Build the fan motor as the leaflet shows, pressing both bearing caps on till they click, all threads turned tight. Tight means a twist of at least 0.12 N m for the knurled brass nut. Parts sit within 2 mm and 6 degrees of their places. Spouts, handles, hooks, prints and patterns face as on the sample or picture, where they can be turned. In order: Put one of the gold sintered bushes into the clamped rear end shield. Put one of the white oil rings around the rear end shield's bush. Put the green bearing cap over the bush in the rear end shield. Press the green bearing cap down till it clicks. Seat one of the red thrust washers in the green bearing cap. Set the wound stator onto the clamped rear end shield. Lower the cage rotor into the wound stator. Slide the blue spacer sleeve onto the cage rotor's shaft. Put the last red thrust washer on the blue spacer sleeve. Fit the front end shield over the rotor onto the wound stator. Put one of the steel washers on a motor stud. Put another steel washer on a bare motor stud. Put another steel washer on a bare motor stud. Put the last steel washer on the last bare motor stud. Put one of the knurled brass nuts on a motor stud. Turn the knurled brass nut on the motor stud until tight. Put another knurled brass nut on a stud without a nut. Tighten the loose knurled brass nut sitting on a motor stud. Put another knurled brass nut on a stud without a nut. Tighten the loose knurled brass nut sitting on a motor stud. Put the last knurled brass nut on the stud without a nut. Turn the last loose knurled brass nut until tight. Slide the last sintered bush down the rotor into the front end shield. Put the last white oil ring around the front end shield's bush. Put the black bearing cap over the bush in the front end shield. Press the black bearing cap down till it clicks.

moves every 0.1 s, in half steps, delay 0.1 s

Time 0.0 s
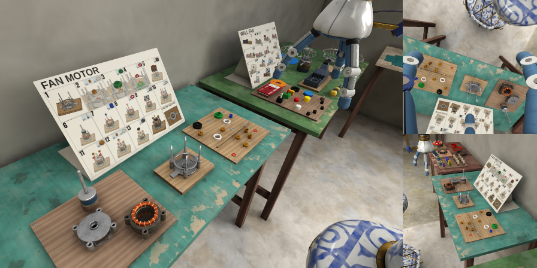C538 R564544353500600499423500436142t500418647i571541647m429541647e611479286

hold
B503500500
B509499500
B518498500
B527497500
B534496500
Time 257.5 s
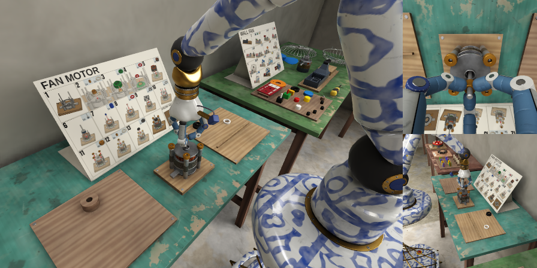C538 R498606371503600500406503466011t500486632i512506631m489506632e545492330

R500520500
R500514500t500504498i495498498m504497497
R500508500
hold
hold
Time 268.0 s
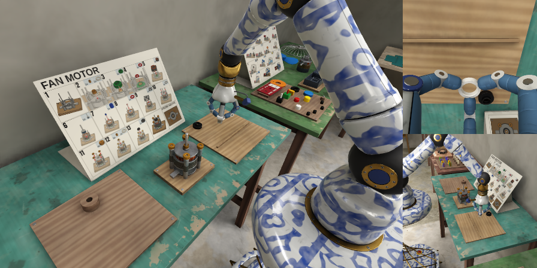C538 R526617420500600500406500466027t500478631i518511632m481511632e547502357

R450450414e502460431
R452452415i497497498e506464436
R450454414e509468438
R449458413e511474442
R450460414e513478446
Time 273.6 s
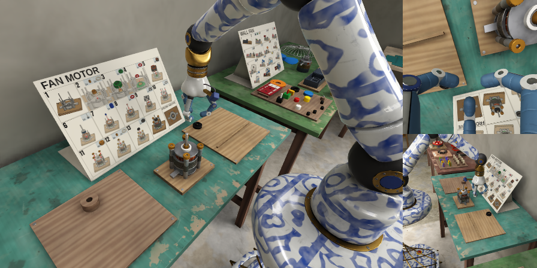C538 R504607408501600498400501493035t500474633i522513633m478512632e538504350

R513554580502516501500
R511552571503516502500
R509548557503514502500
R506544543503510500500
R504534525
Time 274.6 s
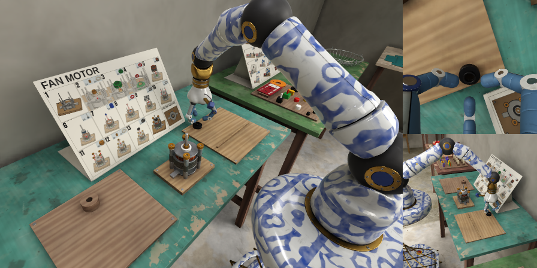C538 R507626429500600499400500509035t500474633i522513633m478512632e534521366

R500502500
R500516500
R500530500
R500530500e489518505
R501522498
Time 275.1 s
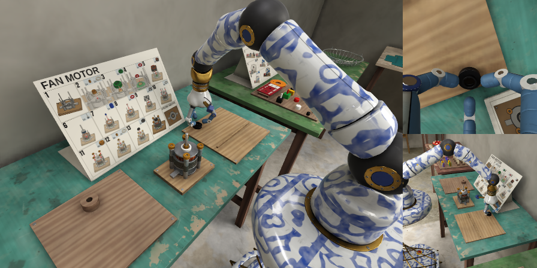C538 R507631429500600499400500509035t500474633i522513633m478512632e533523367

R500512500
hold
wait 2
Rt500505500i495497500m504498501
hold
Rt500505500i495497500
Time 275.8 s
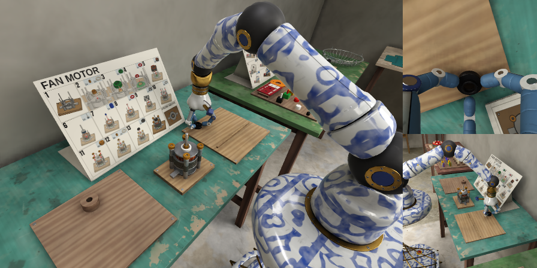C538 R507632429500600499400500509031t500477633i520512633m480511633e533524367

Rt500499500i500500499m505498500
Rm502499500
Rt500500499i496498498m503499498
Rt500504498i493496497m505497497
Rt500506497i492496496m505497496
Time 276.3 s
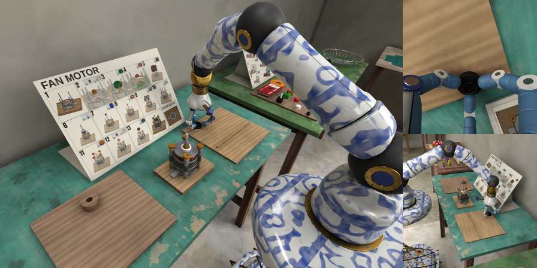C538 R507632429500600499400500509024t500478632i517510632m484509632e533524367

Ri494497497m505497497
Rt500504499
Rm504498498
Rt500503499
Rt500501499i497498499m502499499
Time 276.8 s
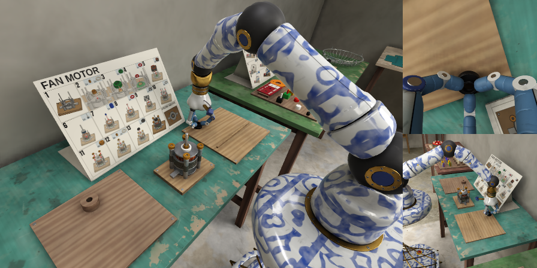C538 R507632429500600500400500509017t500482631i514508631m486508631e533524367

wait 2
R501486496
R500470490500498500500
R497454473500494500500
R492446455500490500500
R489440439498488499500
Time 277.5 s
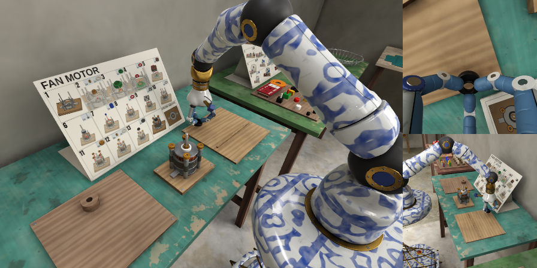C538 R506623424500600500400500504018t500481631i514508631m486508631e534516361

R488438426498484499500
R489438419498482499500
R488440416498482499500
R486442415498482499500
R486444415498482499500e526452435
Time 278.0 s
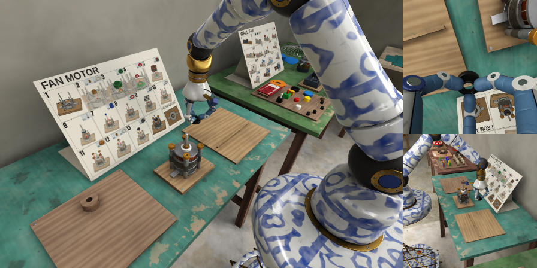C538 R503607402500600500401500489018t500481631i514508631m486508631e540500345

R485446414500482500500e528458436
R486450412498482499500
R488456416498482499500
R488462423498484499500
R490472434498486499500
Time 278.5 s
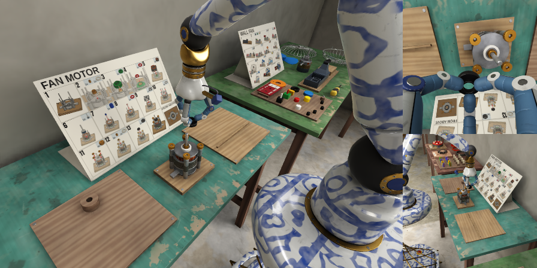C538 R500594380500600500404500472018t500481631i514508631m486508631e549490330

R491484447498488499500
R494498464498492499500
R496506478500494500500
hold
R500502497m503500499
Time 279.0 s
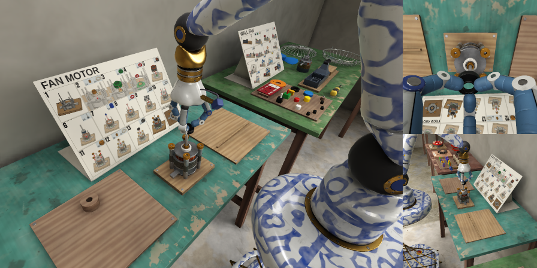C538 R498593371500600500406500466018t500481631i514508631m486508631e552488327

hold
Rt500501500
R500504500498500499500m502499499
R498532499496500499500
R497560500t500502499
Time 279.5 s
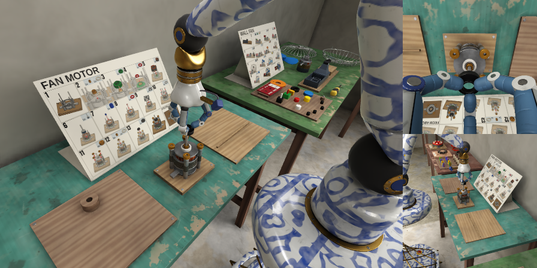C538 R498594371501600499406500465018t500481632i514508631m486508631e552488327

R499560502
R500544500
R501528498i496499498
R500520500
R500516500500500500500
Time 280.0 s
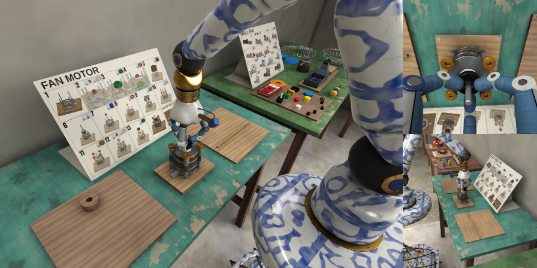C538 R498607371501600498406500466018t500481632i513508631m486508631e545492330

R500514500
hold
Ri497498498
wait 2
Rt500501500i498499499m501500500
Rt500501500i499500500m501500500
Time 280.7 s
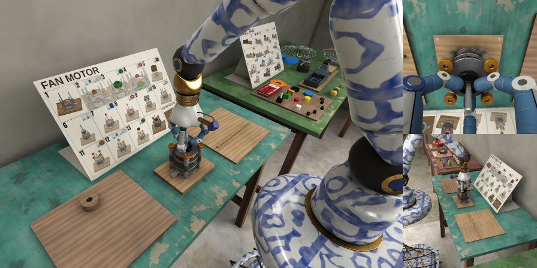C538 R498609371501600498406500466017t500482632i513508631m486508631e544493331

Rt500499500i501501500m499501500
Rt500498500i502501500m498501500
Rt500497500i503502500m497502500
hold
R500500500t500499500i503502501m498501501
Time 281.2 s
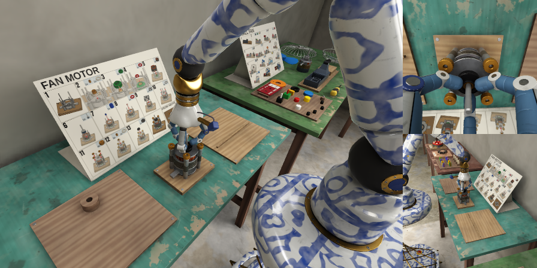C538 R498609371501600498406500466021t500479632i515509631m485509631e544493331

Rm498501501
Ri502501501m498501501
Ri502501501
R500494500
R500484500
R500484500
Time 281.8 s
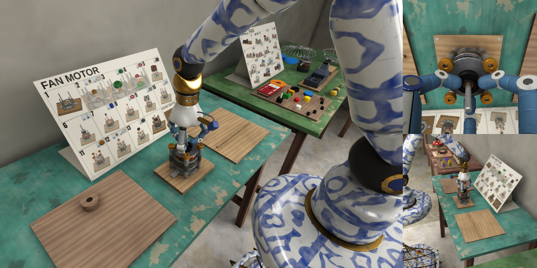C538 R498609371501600498406500466027t500478632i518511632m482511632e544493331

R500490500
hold
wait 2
Rt500505501i496497500m504498501
hold
Rt500505500i496497500
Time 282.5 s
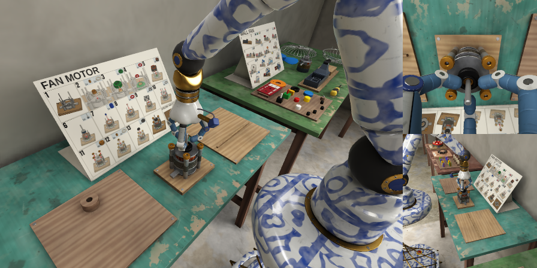C538 R498607371501600498406500466023t500481633i517510633m483510633e545492330

Rt500504500i496498500m505497500
Rt500500499i499500499m501499499
Rt500502499i496498498m504498498
Rt500502500i498499500m502499500
Rt500501499i499499499m502499499
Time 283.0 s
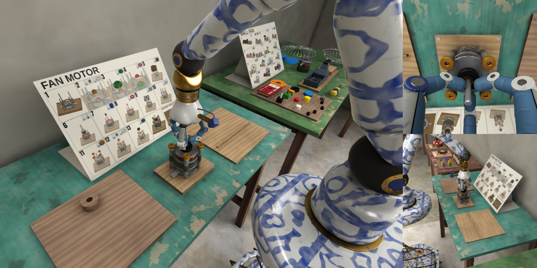C538 R498607371501600498406500466012t500486632i512507632m488507632e545492330

Rt500503499i496498498m504497498
Rt500501500i499500500m501500500
Rt500502499i498499499m502499499
Rt500500501i501501502m498501502
R502502501
R502504501502500501500
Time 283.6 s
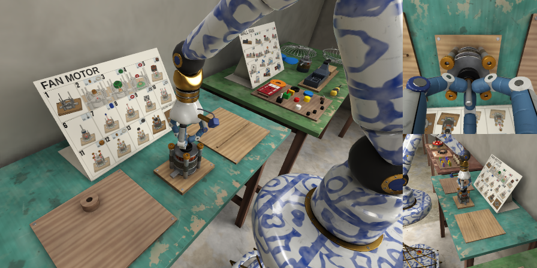C538 R498607371501600498406500466008t500487632i510506631m490506632e545492330

R502506501
R502508501
R502512501
R500514500
R501516498
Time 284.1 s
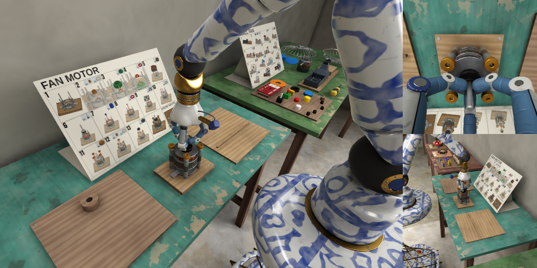C538 R498609371500600499406500466009t500487632i511507632m489506632e544493331

R500520500501502498500i501500501
R500522500
R500526500t500499501i501500501m499500501
Rt500501501i498498500m502499500
Rt500503500i495497499m505497499
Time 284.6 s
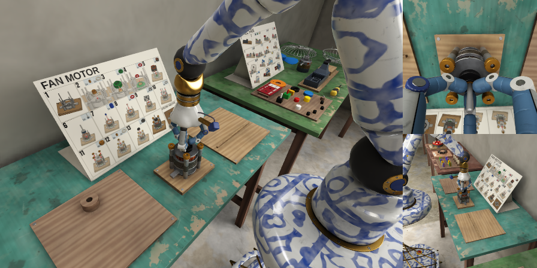C538 R498609371500600500406500466010t500487630i511507630m489506630e544493331

Ri495497499m505497499
hold
hold
R501506498t500501501i499499500m501499500e495502494
R501488498t500499500i500500501m500500501
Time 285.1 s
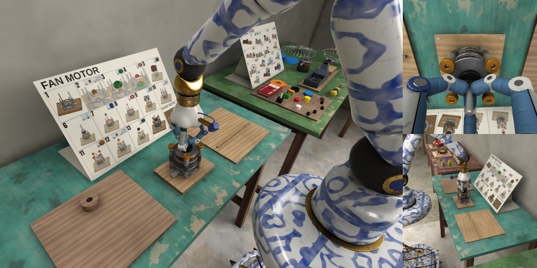C538 R498609371500600500406500466005t500489629i509505629m492505629e544493331

R501460498i501501500m499501500
R500430500t500498499i501501499m498501499
R500416500t500498500i502501499m498501499
R500418500t500497500i503501500m497502500
R502430501t500490502i509505502m491505502
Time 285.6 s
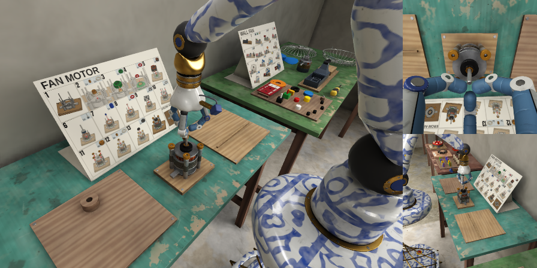C538 R498595371501600499406500466009t500486629i511506629m490506629e550489328

R502442501t500487503i512507503m488507503
R500458500t500489503m489506503
R500474500i507504502
R500488500
R500496500
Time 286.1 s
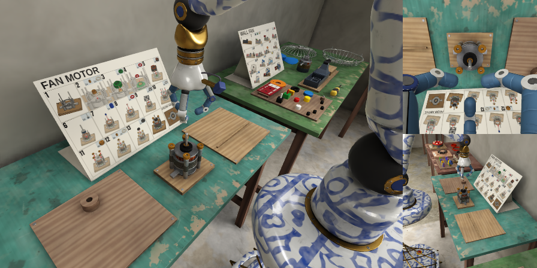C538 R498582371501600499406500466038t500473633i523513632m477513632e557486326

hold
hold
hold
hold
hold
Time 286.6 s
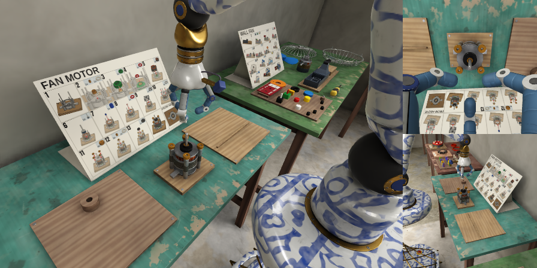C538 R498582371501600499406501466039t500472633i524514633m476514632e557486326

hold
hold
hold
hold
hold
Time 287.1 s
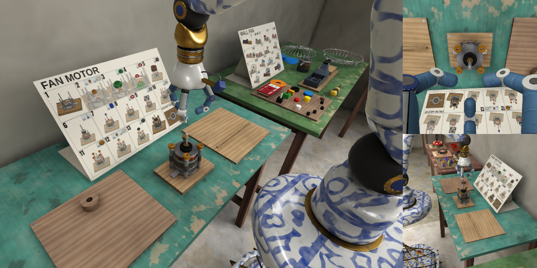C538 R498582371501600499406501466039t500472633i524514633m476514632e557486326

done
